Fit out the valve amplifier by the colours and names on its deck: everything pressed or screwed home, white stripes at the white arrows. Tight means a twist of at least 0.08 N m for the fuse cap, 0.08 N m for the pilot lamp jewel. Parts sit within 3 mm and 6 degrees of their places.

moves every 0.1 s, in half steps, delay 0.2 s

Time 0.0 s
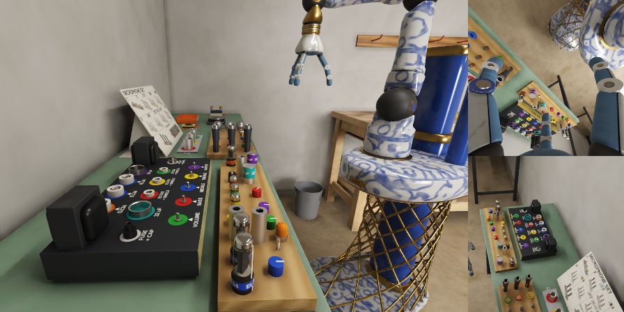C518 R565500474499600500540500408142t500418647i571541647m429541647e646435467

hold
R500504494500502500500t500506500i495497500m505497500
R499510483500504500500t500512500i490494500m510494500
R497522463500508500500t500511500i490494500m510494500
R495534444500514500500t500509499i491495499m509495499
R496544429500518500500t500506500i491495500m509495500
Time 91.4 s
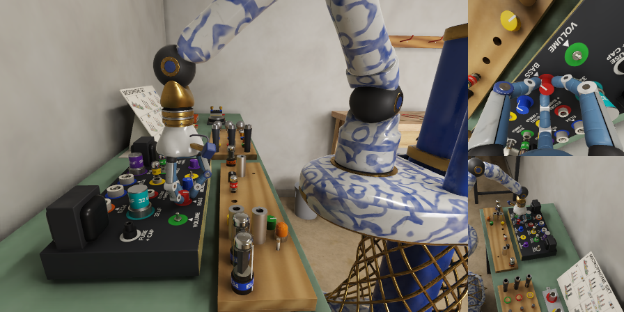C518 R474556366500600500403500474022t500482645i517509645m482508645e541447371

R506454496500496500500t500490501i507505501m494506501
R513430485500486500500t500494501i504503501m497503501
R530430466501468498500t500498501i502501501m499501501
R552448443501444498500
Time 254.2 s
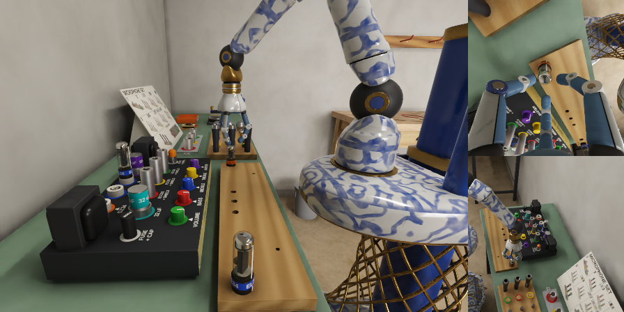C518 R499546446500600500560500420040t500473646i524514647m476514647e556433417

R499508504
R499516504
R499524502
R500530500
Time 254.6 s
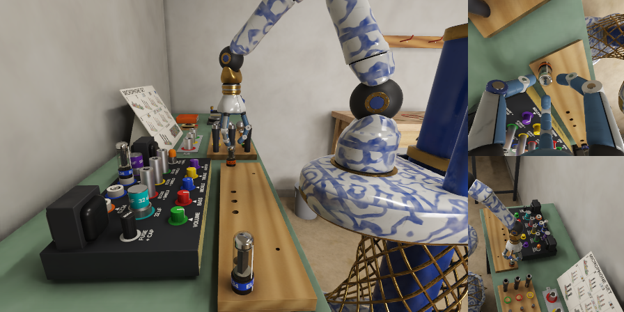C518 R499548446500600500560500420040t500473646i524514647m476514647e555434418

R500530500
R500526500
R500518500
R500512500
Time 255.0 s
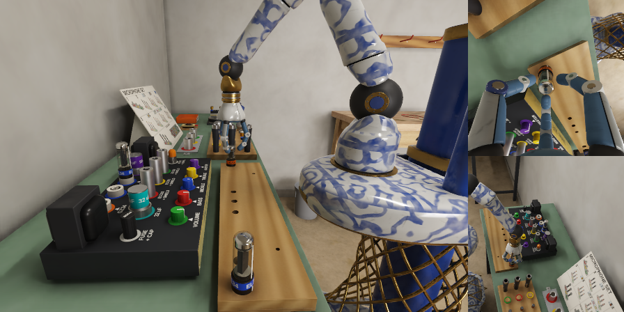C518 R499554446500600500560500420040t500473646i524514647m476514647e552435419

hold
hold
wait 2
Rt500502500i497499500m502499500
Rt500504500i496497500m504498500
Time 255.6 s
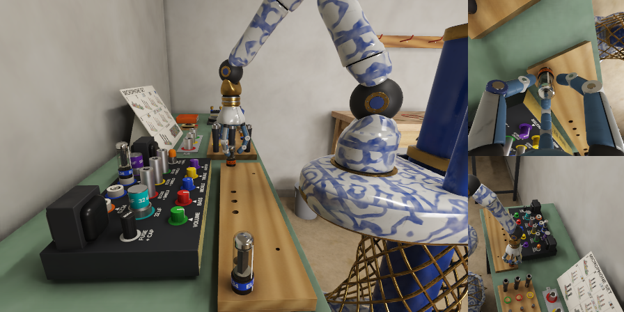C518 R499556446500600500560500420039t500473646i524514647m476514647e550436420

Ri496497500
Rt500504501i496497500m504497500
Rt500504501i495498500m504497500
Rt500504500i495498500m504497500
Rt500506500i498499500m504498500
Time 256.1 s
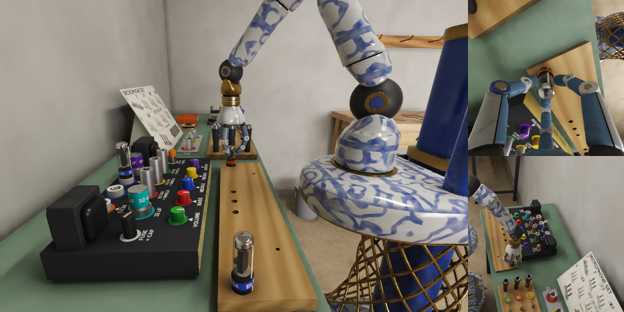C518 R499556446500600500560500420031t500477646i520511647m480512647e550436420

Rt500503498i497498498m503499498
Ri496497498m504498498
hold
Rt500503499
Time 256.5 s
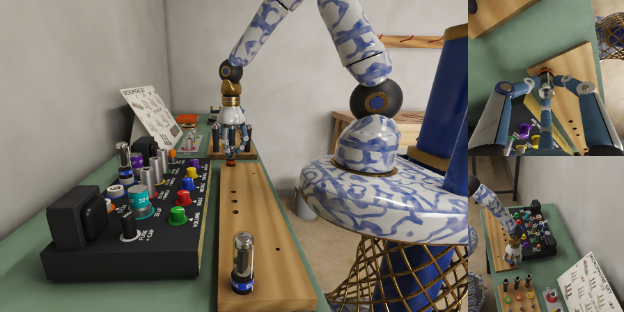C518 R499556446500600500560500420026t500480647i518511647m482511647e550436420

Ri496498498
hold
R500496500
R500482500
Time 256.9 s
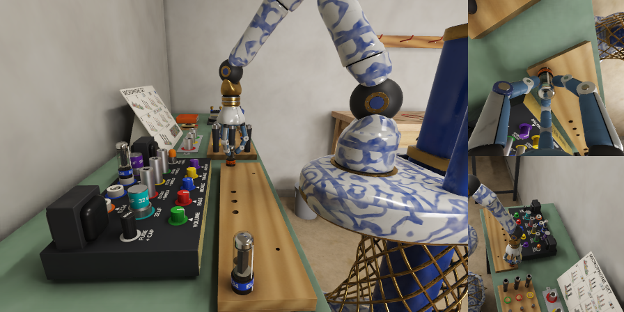C518 R499556446500600500560500420025t500480646i518510647m482510647e550436420

R500464500
R499436497
R493414489500504500500
R476402469500510500500
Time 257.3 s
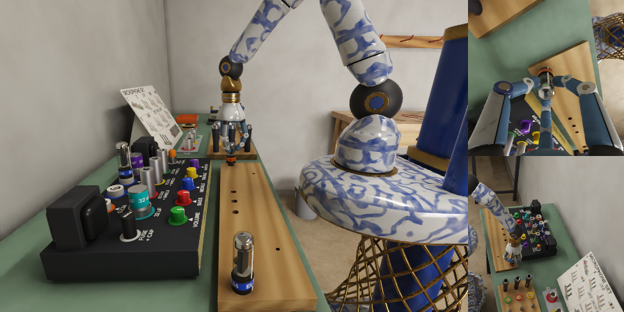C518 R498551446500600500560500420025t500480647i518510647m482510647e555434418

R459402446500516500500
R441408422500522500500
R430418406500528500500
R424446399501530498500
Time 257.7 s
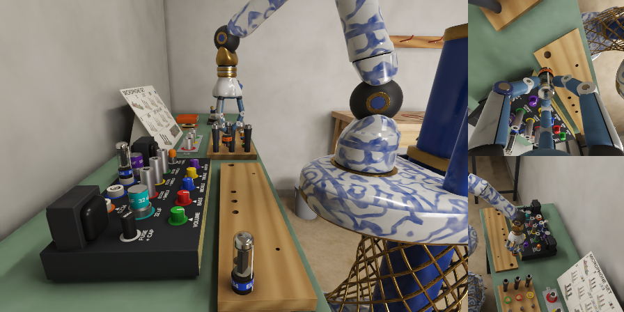C518 R494532440500600500555500416025t500480647i518510647m482510647e561431413

R424476399500528500500e450518473
R422494397498528499500
R424500397500530500500
R422502397499530502500
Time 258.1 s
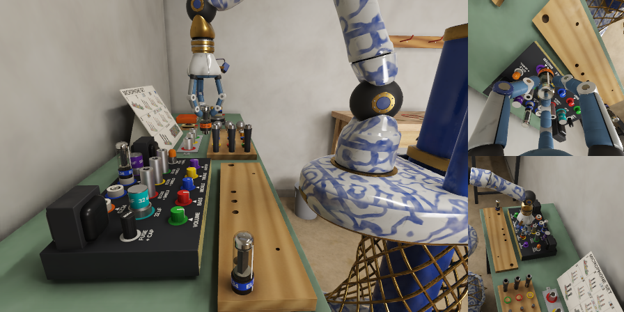C518 R476520416500600501534501406025t500480647i518510647m482510647e552434405

R424502397499528502500
R426500398499530502500
R425502400499530502500
R425514400499528502500
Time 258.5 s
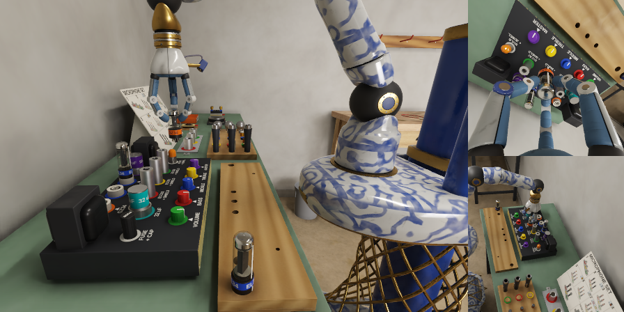C518 R462520396501600501514501401025t500480647i518510647m482510647e541440400

R424530399499528502500
R427558402499528502500
R434578413499526502500
R450572435499520504500
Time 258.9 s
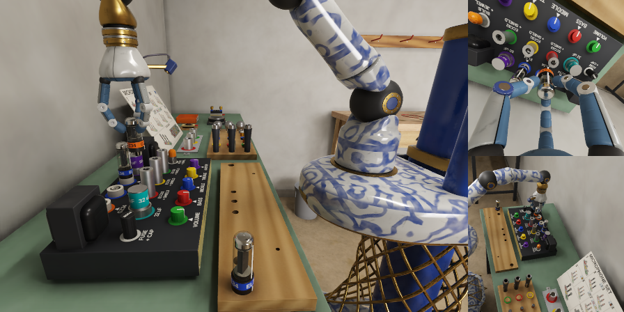C518 R444524371501600501490501401025t500480647i518510647m482510647e521461386

R468550462499512504500
R484524484
R495508496
hold
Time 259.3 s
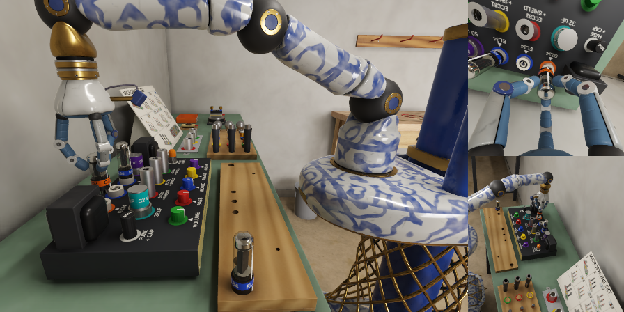C518 R435537359500600501477501403025t500480647i518510647m482510647e513476380

R500498500
hold
hold
R501504503497498501500
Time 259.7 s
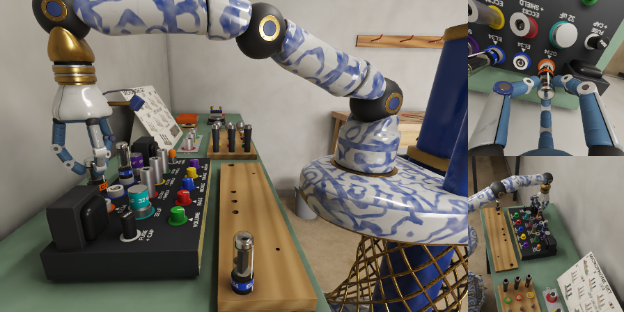C518 R434538358500600500477500403025t500480647i518510647m482510647e513477380

R503508503496496501500
R504510501
R502512501
R500514500
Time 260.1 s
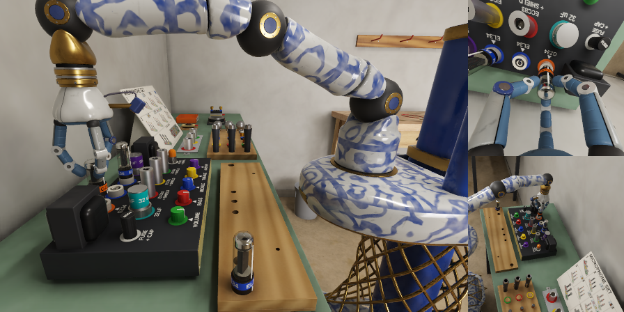C518 R435539358499600499478498402025t500480647i518510647m482510647e514475381

R499514502
R499514502
R500512500
hold
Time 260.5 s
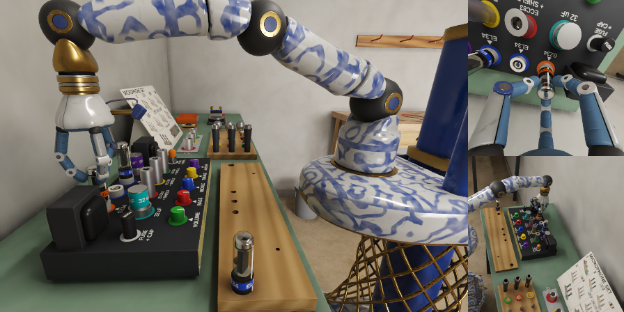C518 R435542358500600498479498402025t500480647i518510647m482510647e514475381

R500502500
hold
hold
Rt500508497i489494495m512494494
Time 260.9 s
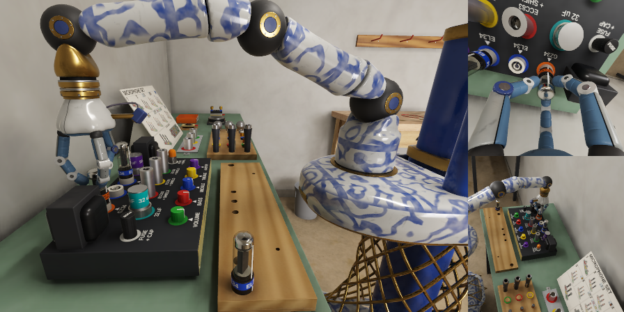C518 R435544358499600498479498402023t500481646i517510646m483510646e514475381

Rt500516492i479488488m522489487
Rt500524487i470482479m531483479
R500502500t500524487m530483479
R500502500i470483479
hold
R500504500
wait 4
R500512500500498500500
R500520500
R500528500
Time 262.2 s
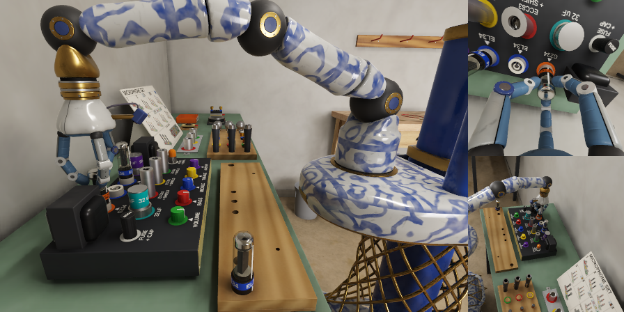C518 R435544358499600498479498402022t500481646i517509646m483510645e514475381

R500534500
hold
R498532499
hold
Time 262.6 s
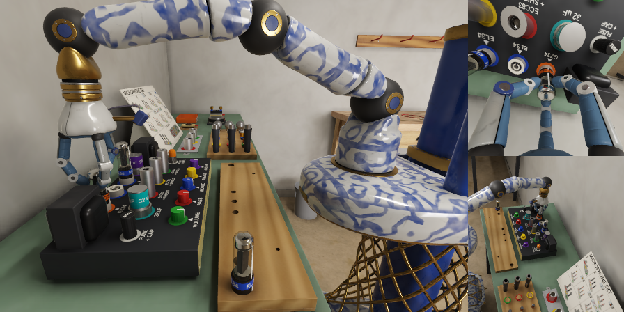C518 R435545358498600498479498402022t500482645i516510645m483510645e514475381

hold
R498520499
R498508499
R498502499
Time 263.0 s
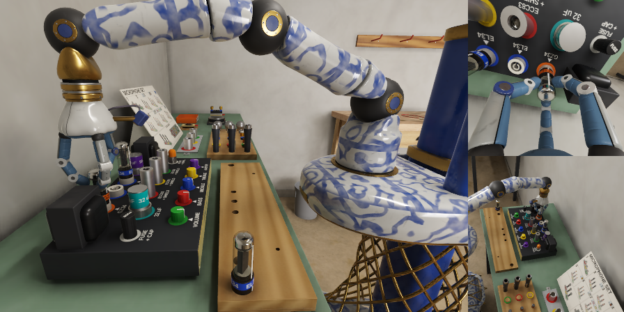C518 R435545358498600498479498402022t500482645i516510645m483510645e514475381

R500496500
hold
hold
Rt500518491i476487486m523487487
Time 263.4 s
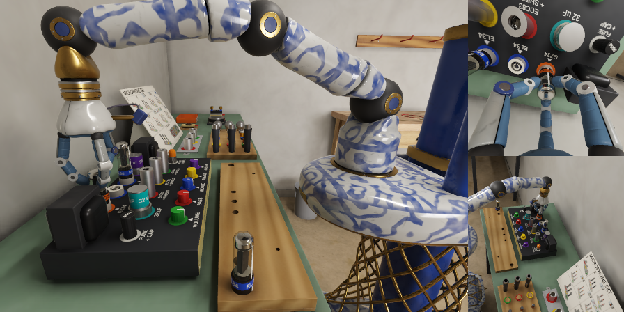C518 R435544358499600498479498402022t500482646i517509646m483510645e514475381

Rt500506497i491495496m508495496
Rt500499500i501500500m499500500
Rt500499500i501500500
R499498502t500499500i501501500m499501500
Rt500499499i501501499
Rm499501499
R500500500t500499500
hold
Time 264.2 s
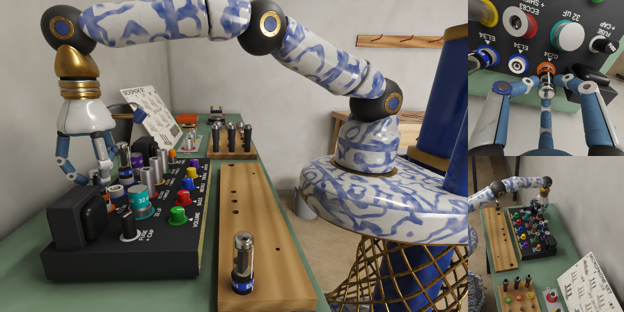C518 R435544358499600498479498402029t500478645i520511646m481511646e514475381

Rm501500500
Rm501500500
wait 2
R500484500t500496500i503502500m496502500
R500464500i503502501m496502501
R503448499t500496501i503502501m496502501
R510446495500502500500
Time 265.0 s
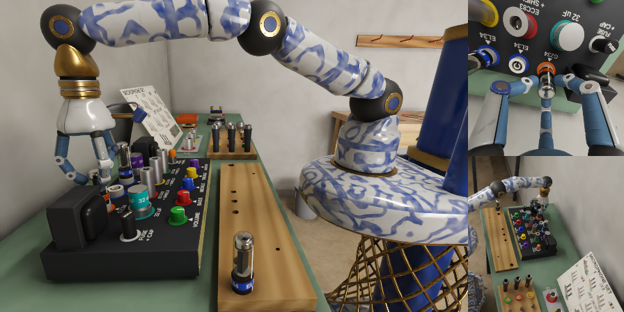C518 R435541358499600498479498402032t500476646i521512646m480512645e514475381

R531464483500512500500
R556484470501520498500t500499500i501501500
R581494457501530498500
R599498448501538498500
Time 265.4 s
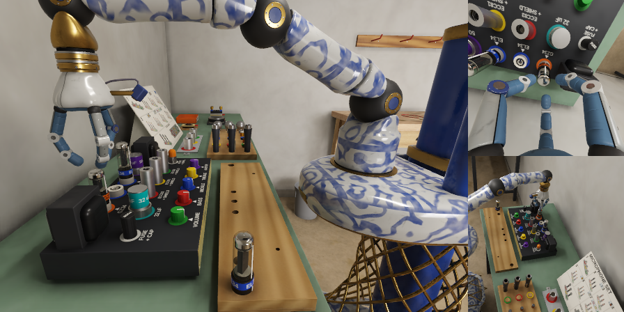C518 R438533356499600498476498403038t500473647i523513646m477514646e517469381

R608498441500540500500e581424472
R608498441501540498500e579438471
R607498442501540498500
R607498442501540498500
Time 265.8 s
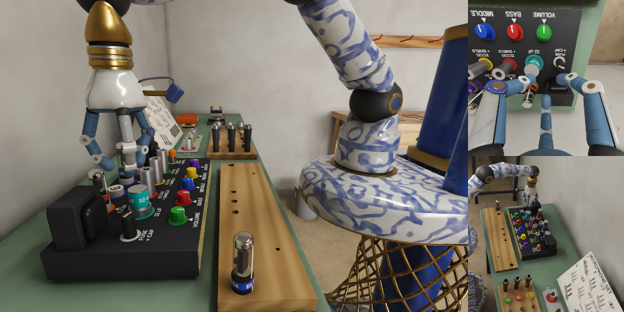C518 R458532345499600498451498413039t500472647i524514646m477514646e532452376

R610500441501540498500
R607504442501540496500
R600524444501538496500
R590542450501534498500
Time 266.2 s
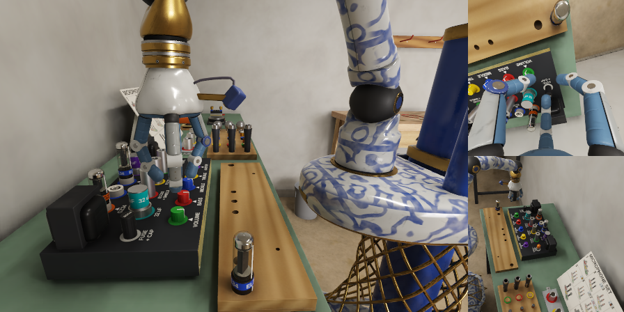C518 R485532331499600499425499434039t500472647i524514646m477514646e552440371

R567546461501526498500
R541538478500516500500
R520522492500508500500
R507506498
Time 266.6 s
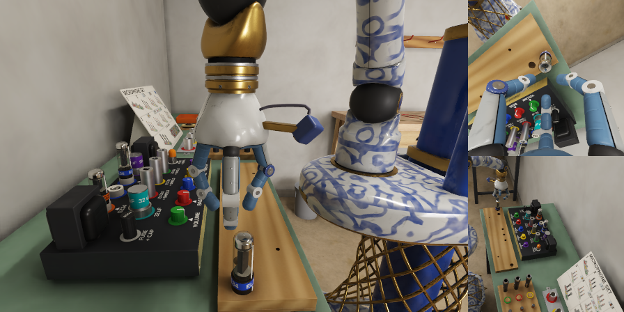C518 R501539322500600500412500452039t500472647i524514646m477514646e557439368

R500500500
hold
hold
hold
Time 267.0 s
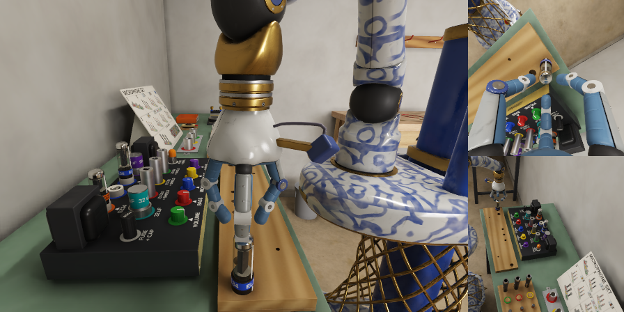C518 R503542321500600500411500455039t500472647i524514646m477514646e557439367

R503504499
R504512499
R504520499
R502526501
R500530500
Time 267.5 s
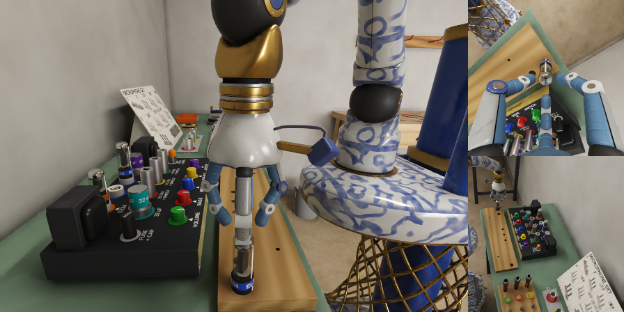C518 R504544320500600500411500455039t500472647i524514646m477514646e557440366

R500530500
R500524500
R500516500
hold
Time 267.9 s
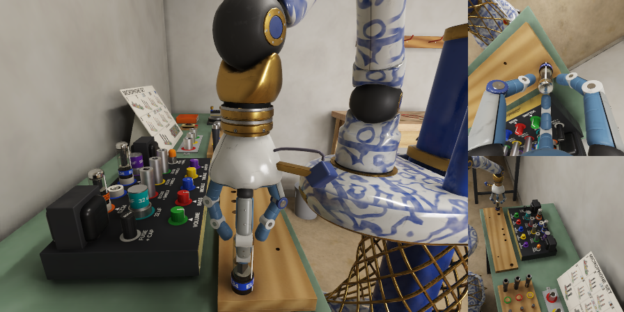C518 R504550320500600500411500455039t500472647i524514646m477514646e555442364

hold
hold
R499500502t500505500i496498500m503498500
hold
Rt500505500i496498500m503498500
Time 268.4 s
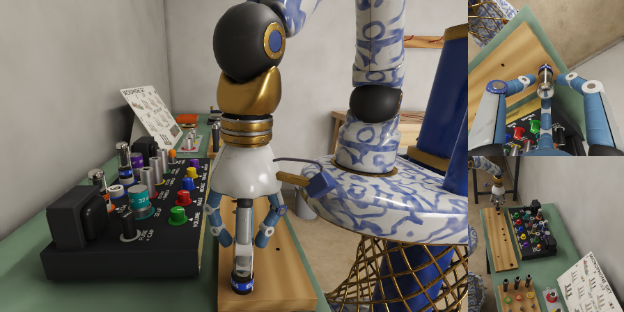C518 R504552320500600500411500455039t500472647i524514646m477514646e555442364

Rt500505500i496497500m503498500
Rt500505500i496497500m503498500
Rt500505500i496497500m503498500
Rt500501500i499500500m500500501
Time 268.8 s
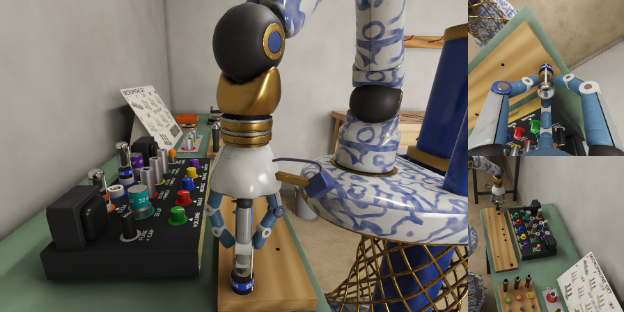C518 R504552320500600500411500455028t500479647i519511647m481511646e555442364

Rt500503498i496498498m503498498
hold
Rt500505498i495497498m505497498
Rt500504499
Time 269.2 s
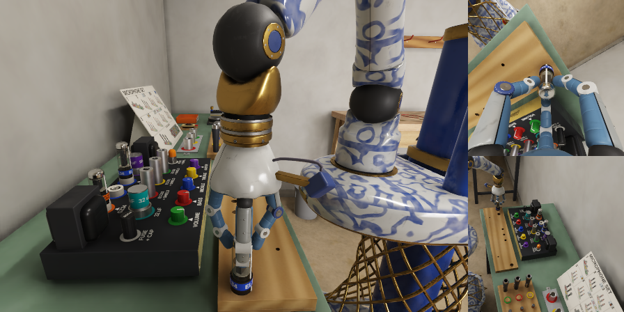C518 R504552320500600500411500455026t500480647i518511647m481511646e555442364

hold
hold
R500484500
R500464500
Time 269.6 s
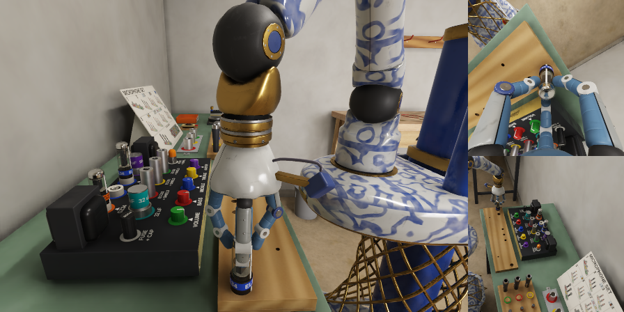C518 R504552320500600500411500455025t500481647i518511647m481511646e555442364

R499440502
R494420506500498500500
R477410520501494498500
R455412534501488498500
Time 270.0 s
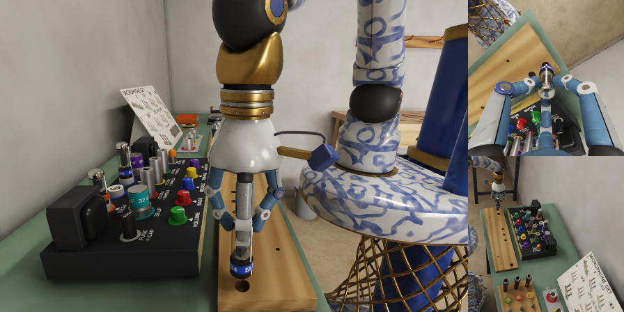C518 R504542321500600500411500455025t500481647i518511647m481511646e557440367

R431426551500482500500
R414448564500480500500
R407474571501478498500
R404492574500476500500
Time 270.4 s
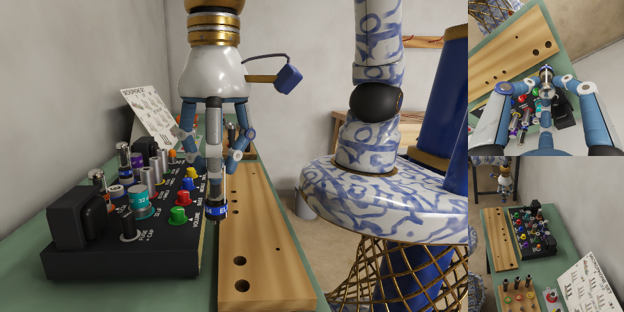C518 R490524331500600499417500444025t500481647i518511647m481511646e555437374

R404500574500476500500
R406502575502476501500
R406502575501476503500
R404500574499476502500
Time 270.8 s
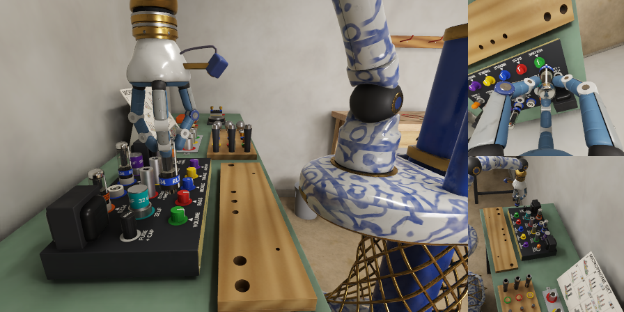C518 R471523345501600500427501431025t500481647i518511647m481511646e545441377

R404502574500476500500
R405508572500476500500
R411526568499478502500
R421544562499480502500
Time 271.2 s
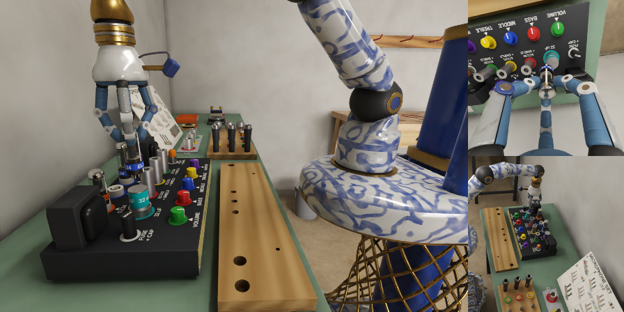C518 R450523362501600500441501419025t500481647i518511647m481511646e530451381

R441546544501486503500
R464538526501492503500
R484520510i496496498m505499498
hold
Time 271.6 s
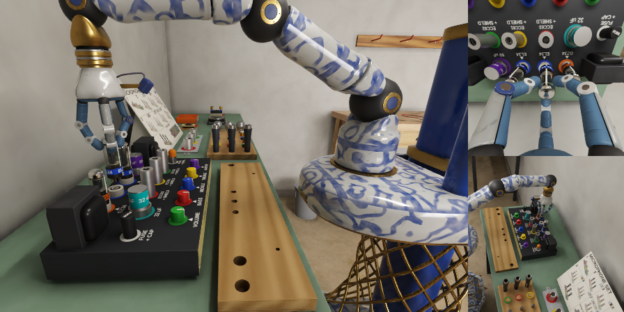C518 R435533374501600500453501412025t500481647i518511647m481511646e514470387

R501500498499500502500
hold
R500498500m503497499
hold
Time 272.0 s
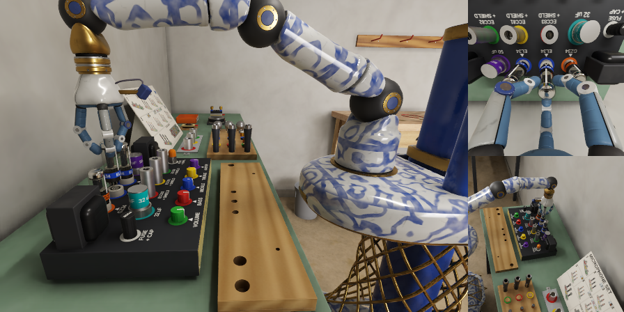C518 R434534374500600500453500412025t500481647i519510647m482511646e514471387

hold
R502502501500506500500
R501504503501510498500
R499508502i495498498
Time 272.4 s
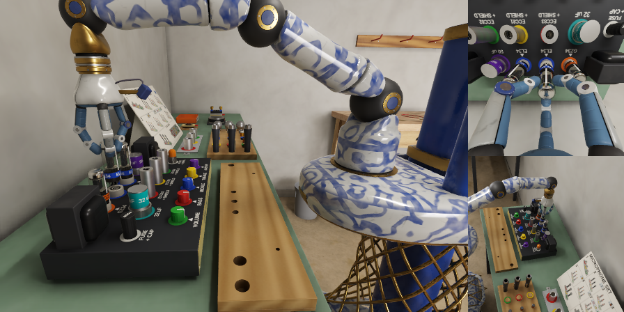C518 R434534374500600500451500413025t500481647i518510647m482511646e514470387

R500514500
R503516499
R500512500
R500512500
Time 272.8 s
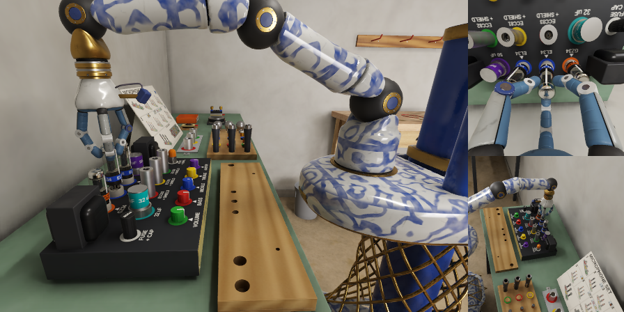C518 R434537375501600500449501414025t500481647i518511647m482511647e514471387

R500512500
R502508501
hold
hold
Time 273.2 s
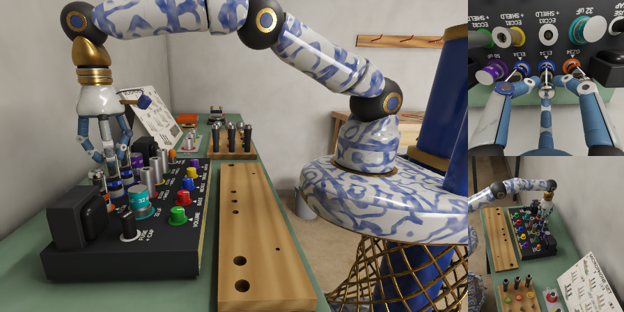C518 R434539375501600500449501414025t500481647i518511647m482511647e514471387

hold
Rt500509496i489493495m511494495
Rt500517492i478488488m521488488
Rt500525486i469482478m530483479
R500502500t500525486i469482478m530483479
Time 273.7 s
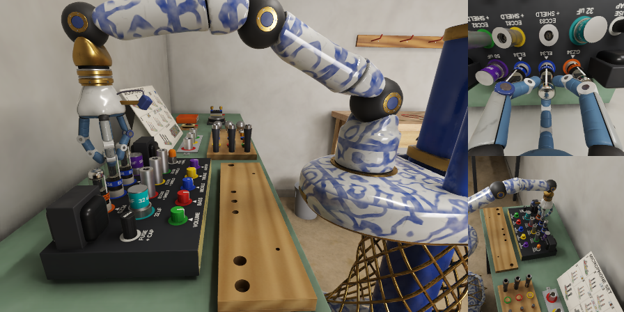C518 R434539375501600500449501414023t500482646i517510646m483510646e514471387

hold
Rm530483479
Rt500522488i471484481m527484482
R500502500t500523487i470483479m528483480
Rt500524486i469483478m530483479
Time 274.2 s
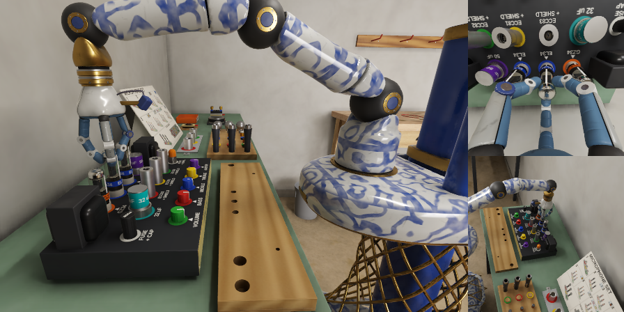C518 R434539375501600500449501414022t500482646i517510646m483510646e514471387

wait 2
R500510500
R500520500
R500526500500498500500
R498532499
R498532499
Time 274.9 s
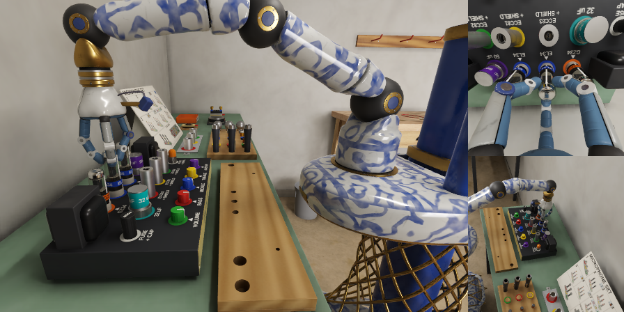C518 R434540375500600500449500414022t500483646i517510646m483510645e514471387

hold
hold
R498518499
R498508499
R498500499
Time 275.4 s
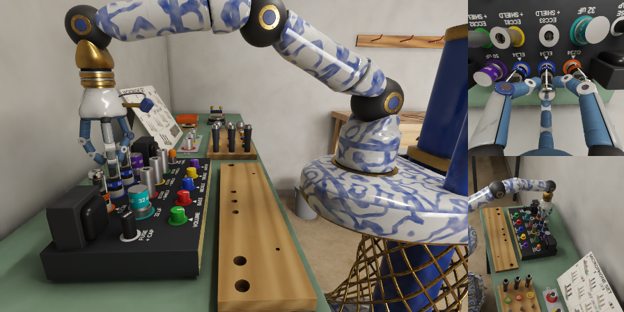C518 R434540375500600500450500414021t500483645i517510645m483510645e514471387

R498496499
R498496499
hold
hold
